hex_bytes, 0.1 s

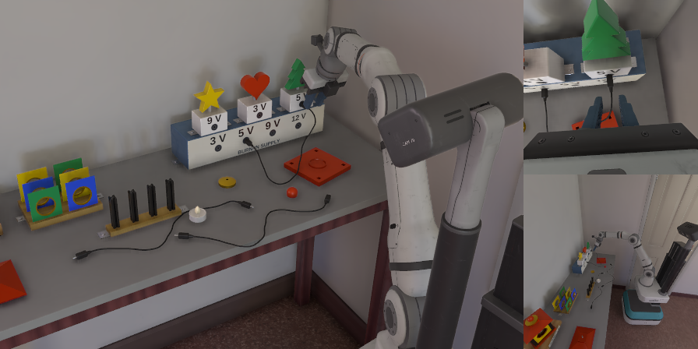R 154 825 1633, -22 90 38, 87 0 50, 27. Camera 1696, 1 54 84, 100 -2 0

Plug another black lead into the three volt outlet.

7257AA76A7B47F989FC23
